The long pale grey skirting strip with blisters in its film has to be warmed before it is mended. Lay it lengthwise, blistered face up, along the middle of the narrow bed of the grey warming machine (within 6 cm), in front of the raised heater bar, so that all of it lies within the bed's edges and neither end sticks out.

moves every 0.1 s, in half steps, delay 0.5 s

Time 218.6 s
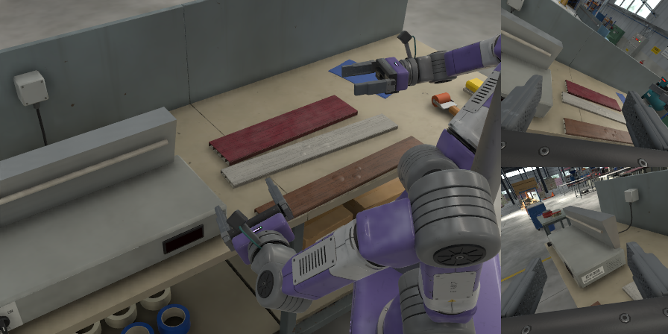C538 R563683566402507483484509598094e647639519 L502680455473507596587459527094e564621379

hold
R501498504503500498500
R503496510507502492500
R504494519511502487500
R506490528517502483500
R504486536522502479500
R504486539524502475500
R500486540524502472500
R496488542523500471500
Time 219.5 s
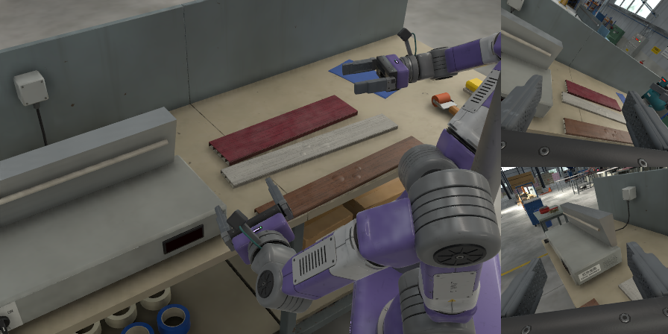C538 R563683568402511484485507599094e646637519 L502680455473507596587459527094e564621379

R494492542520498470500
R489494543520496470500
R486498545519496469500
R483506547517494470500
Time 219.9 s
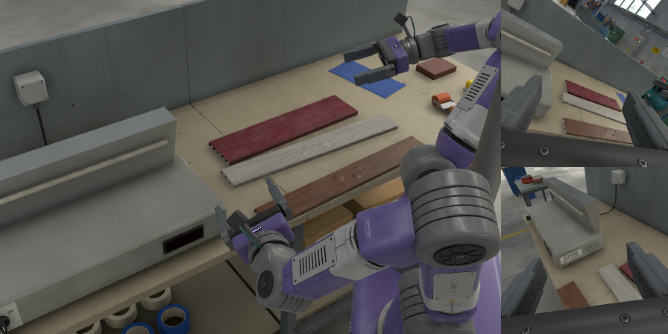C538 R564680576405530489486493599094e639632517 L502680455473507596587459527094e564621379

R480512544514494472500
R480518537509494476500
R485520533507494480500
R485520533507494480500e356496524
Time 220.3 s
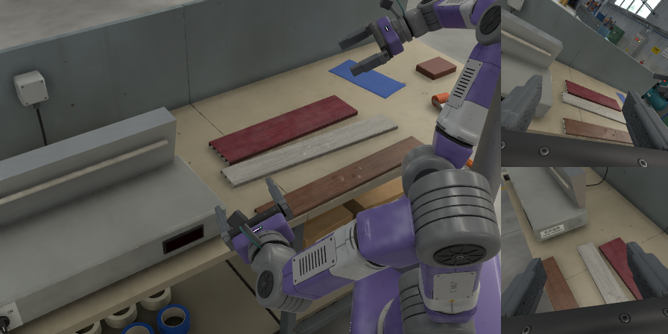C538 R563678585415552494481480596094e629626518 L502680455473507596587459527094e564621379

R482528536507492480500e345514532
R480540540505492479500e380534543
R481548541503490480500
R484564546502488479500
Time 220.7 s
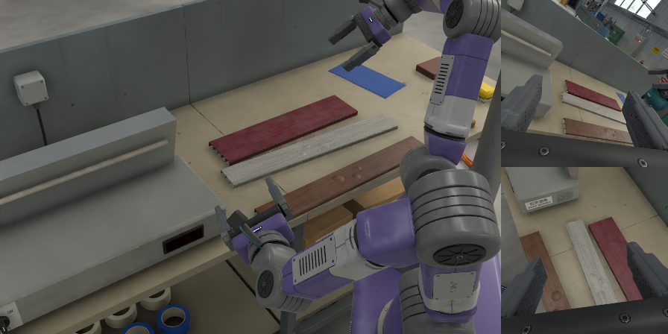C538 R559681594428569496472476593094e613623524 L502680455473507596587459527094e564621379

R485582551498488477500
R488596551495488479500
R497600547494490485500
R507598540493492490500
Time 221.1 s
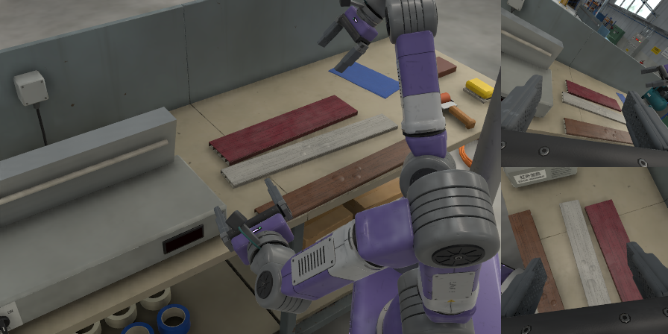C538 R555688602440580495462477590094e584626531 L501680455473507596587459527094e564621379

R513596535492494493500
R518598531492496496500e502586553
R525600527492498499500
R531598522490502503500
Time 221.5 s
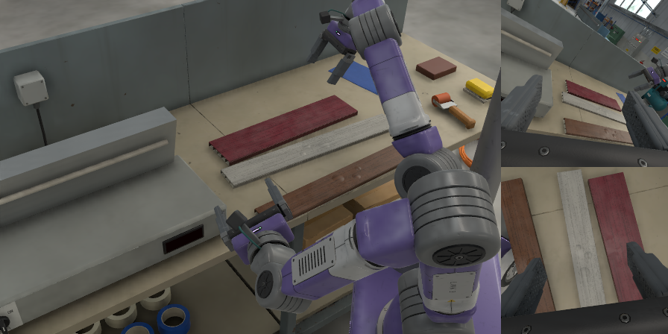C538 R552707613454588487451487586094e571642545 L501680455473507596587459527094e564621379

R537592520491504504500
R539584516492504503500
R536572511494504505500
R528550507496504505500
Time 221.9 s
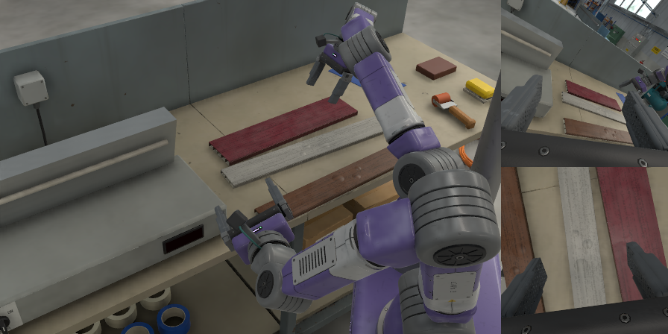C538 R555728620459589479446495584094e569660558 L502680455473507596587459527094e564620379

R518532504498504504500
R510514503
hold
R500500500
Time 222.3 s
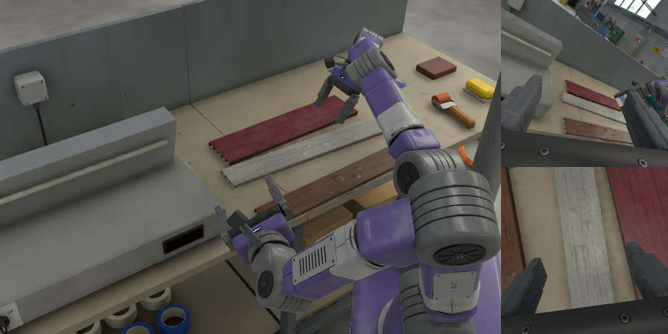C538 R563748624456586474448500586094e577678567 L502680455473507596587459527094e564620379

hold
R499502498
R496516498
R490532497
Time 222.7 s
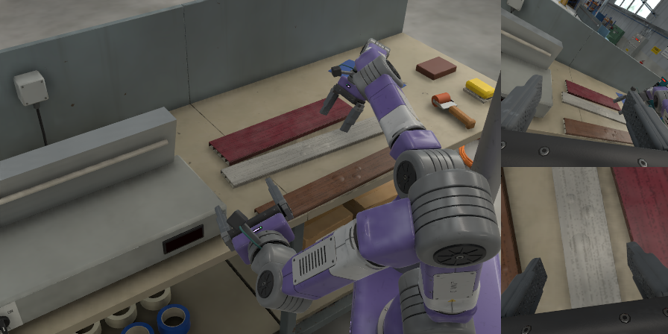C538 R566754625453584473450500587094e582685569 L502680455473507596587459527094e564620379

R485550493
R484560492
R486556491
R488544494e490528500
R492532496e492522499
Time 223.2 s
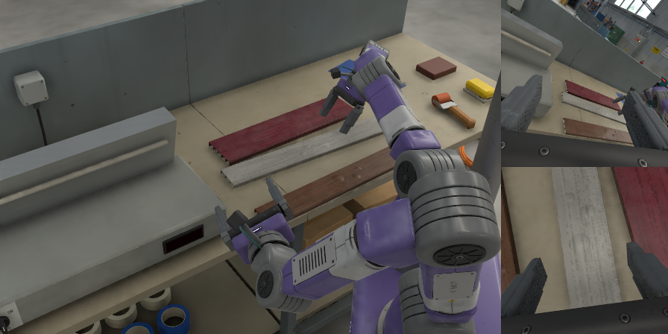C538 R566757625454584473450500587094e581686569 L502680455473507596587459527094e564620379

R495522496
R499510498
hold
R500500500500500500460
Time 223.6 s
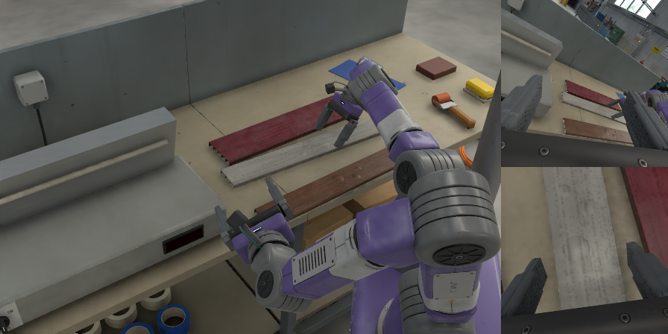C538 R563768623453584473450500587094e580691570 L502680455473507596587459527094e564620379

R500500500500500500460
R500500500500500500460
R500500500500500500460
R500500500500500500460
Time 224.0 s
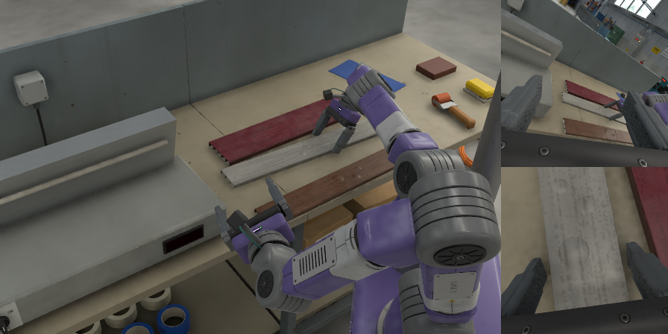C538 R562772622454584473450500587094e579695569 L502680455473507596587459527094e564621379

R500500500500500500490
R500500500500500500490
R500492500500500500490
R500480500
R496460495500498500500
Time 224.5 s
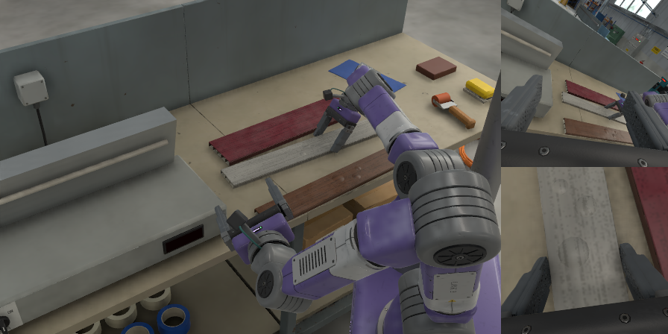C538 R562772622453584473450500587080e579695569 L502680455473507596587459527094e564621379

R493442490
R489434486
R489438481
R489450481498498501500
R491464484
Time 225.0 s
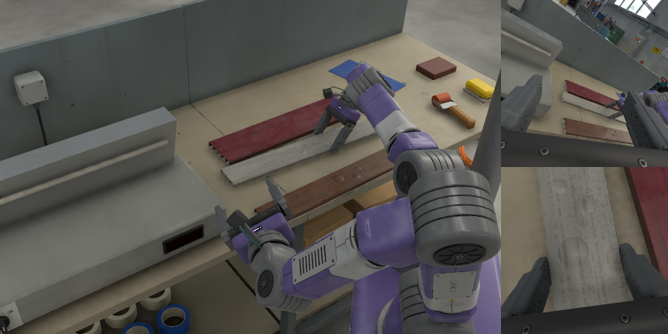C538 R562770622454585473450500587080e578693569 L502680456473507596587459527094e564621379

R493480490
R496492495
hold
R500496500498500504500
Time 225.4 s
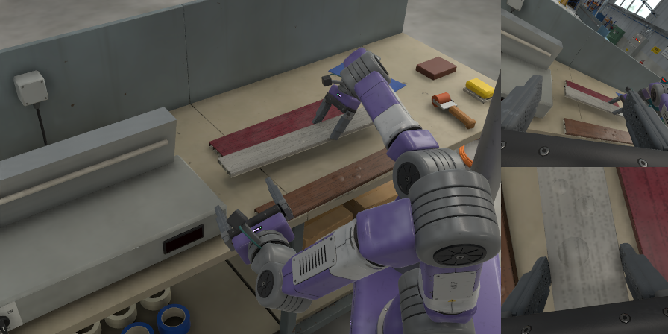C538 R559757619454585473450500586080e573681567 L502680455473507596587459527094e564621379

hold
hold
R496488495e492494496
R491476487e482482489
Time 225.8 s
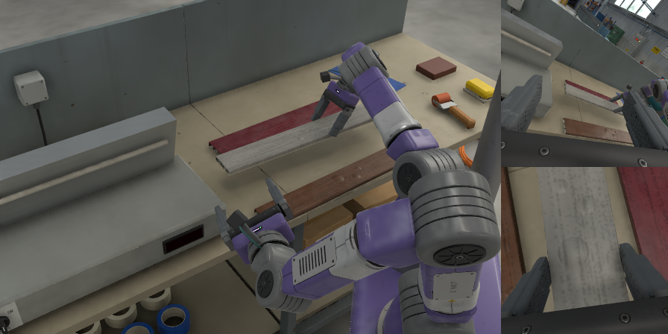C538 R558754617455585473449500586080e571676565 L502680455473507596587459527094e564621379

R481460474500498500500e475460479
R470446460498496501500e471438464
R456438448500496503500
R445440439498496501500
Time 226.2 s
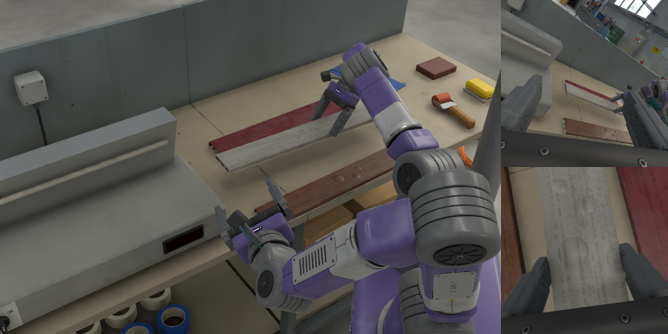C538 R558754617454584472449500586080e572677565 L502680455473507596587459527094e564621379

R437450432497496502500
R431460429497496502500
R427470427
R424478427e470456443
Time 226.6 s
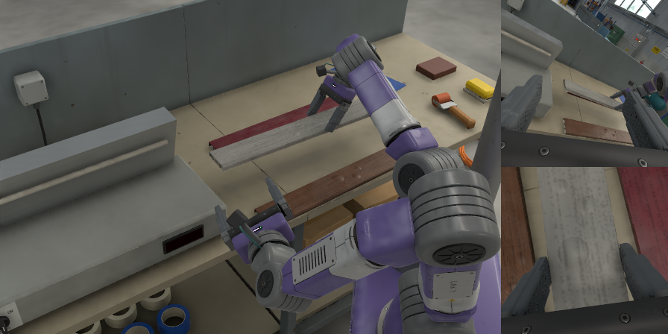C538 R553745611455585472448500585080e566668560 L502680456473507596587459527094e564620379

R422486428e472466446
R419490431
R420494432500496503500
R420494432
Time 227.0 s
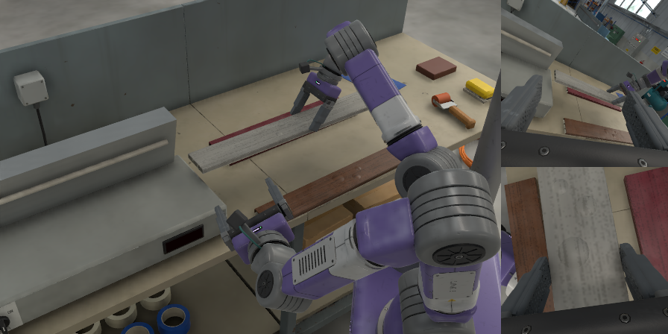C538 R539735596455585471446500584080e559652548 L502680456473507596587459527094e564620379

R417494432497498502500
R417494434
R417496434e471496454
R417496434
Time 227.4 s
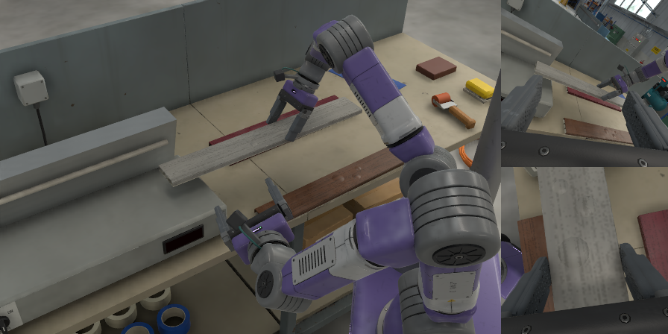C538 R522733580455585471446500584080e553644535 L502680455473507596587459527094e564621379

R417496434
R418494436
R417494437
R417496437
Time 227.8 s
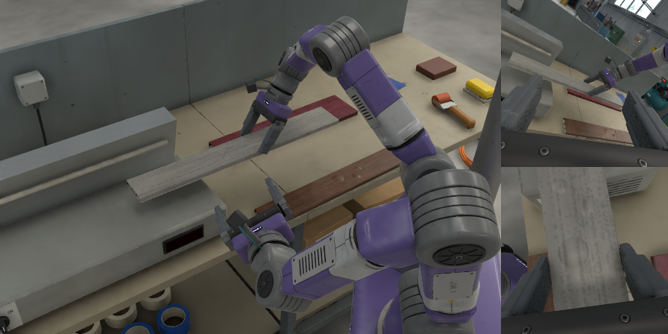C538 R504733566456585471445500584080e549640526 L502680455473507596587459527094e564621379

R415496436
R414494437e468522459
R415496438
R415498438
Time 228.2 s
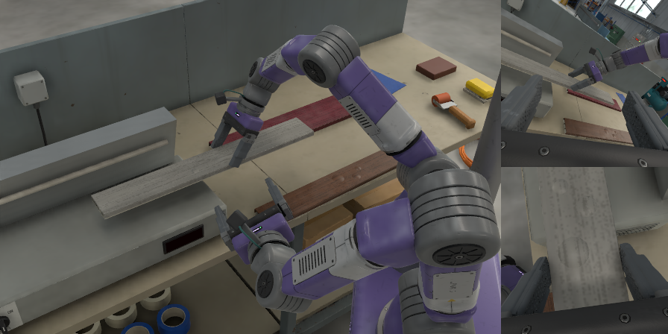C538 R485732551456585471445500584080e543640516 L502680455473507596587459527094e564620379

R415498438
R416500440500498503500
R415502438
R413506440
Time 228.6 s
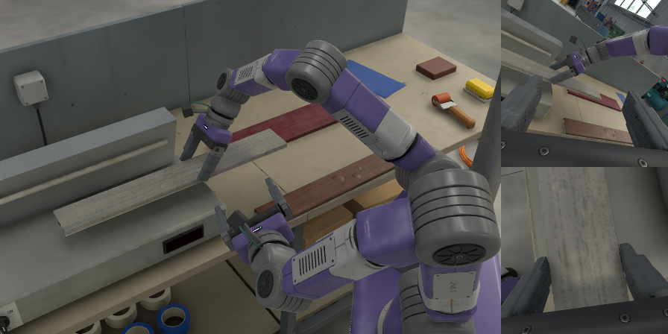C538 R466732537456585470445501584080e536644507 L502680455473507596587459527094e564620379

R413510442
R414516444
R423524450
R434532457
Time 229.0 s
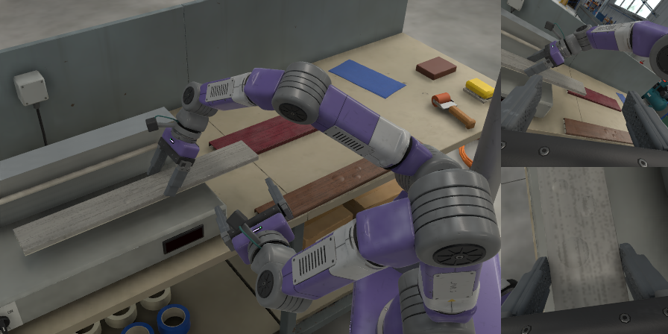C538 R448733524456585470445501583080e529652500 L502680455473507596587459527094e564620379

R450536470
R470536483
R485530493
R493522500
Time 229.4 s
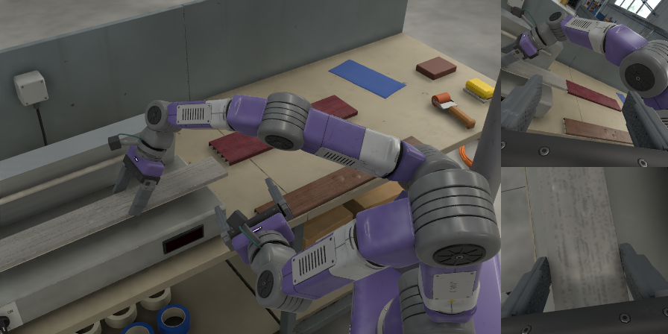C538 R429736510456585470445501583080e521666496 L502680455473507596587459527094e564620379

R496510501
hold
R501500502
hold
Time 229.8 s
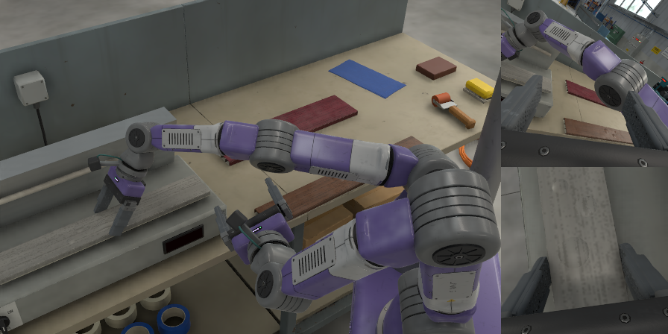C538 R420745504456585470444500583080e517684499 L502680455473507596587459527094e564620379

R501500502500500500514
R500502500
hold
hold
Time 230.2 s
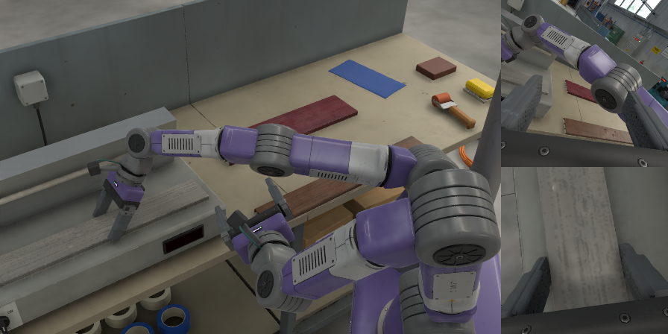C538 R419747504455584470444500583080e517687500 L502680455473507596587459527094e564620379

hold
R500502500
hold
R501492502
R505476504
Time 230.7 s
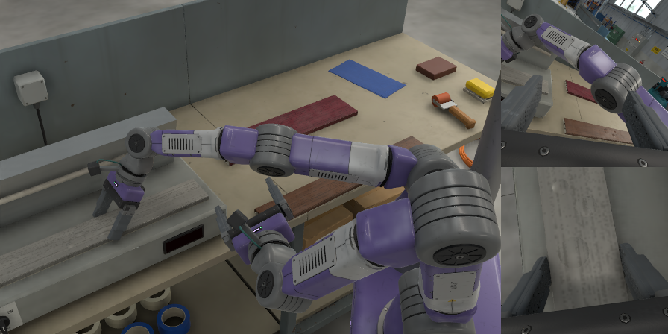C538 R419747504455584470444500583080e517687500 L502680455473507596587459527094e564620379

R511456504
R518438507
R528422507e512428476
R538414504
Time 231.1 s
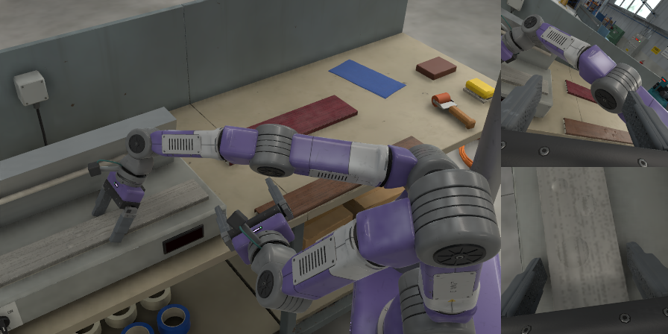C538 R419748504455584470444500583094e517687500 L502680455473507596587459527094e564620379

R544420495
R545432487
R537452483
R525468484
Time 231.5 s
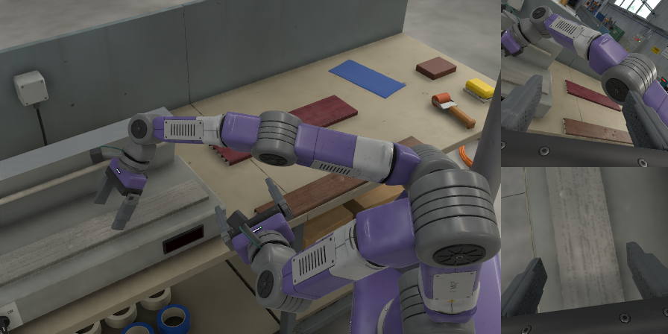C538 R422737505455584470444500583094e518678498 L502680455473507596587459527094e564620379

R514484489
hold
hold
hold
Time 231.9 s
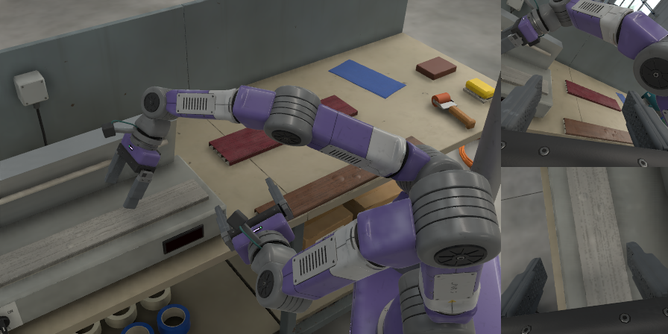C538 R431720504455584470444500583094e524660491 L502680455473507596587459527094e564621379

R500500500
hold
hold
hold
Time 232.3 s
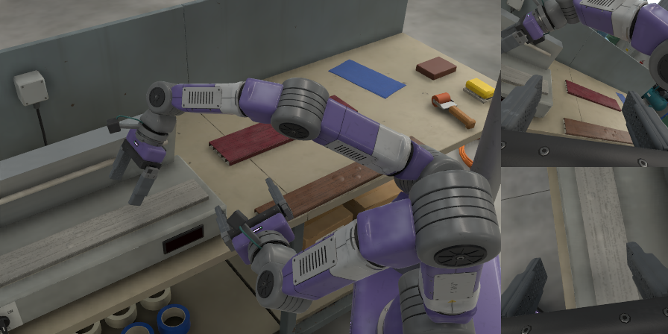C538 R434717502455584470444500583094e527654488 L502680455473507596587459527094e564621379

hold
hold
hold
hold
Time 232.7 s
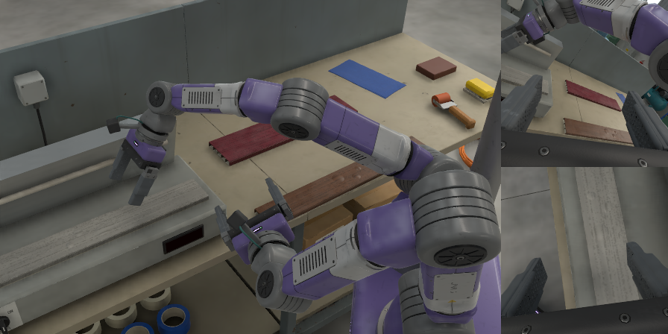C538 R434717502455584470444500583094e527654488 L502680455473507596587459527094e564621379

hold
hold
hold
hold
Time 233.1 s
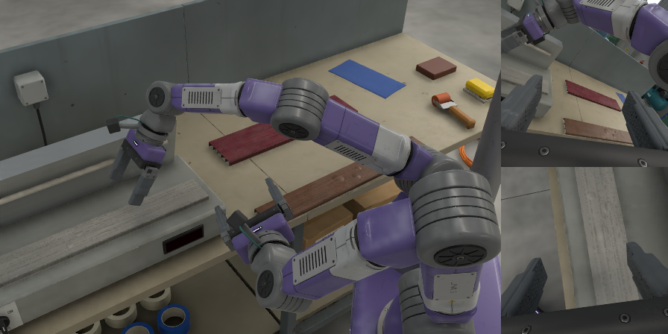C538 R434717502455584470444500583094e527654488 L502680455473507596587459527094e564621379

done
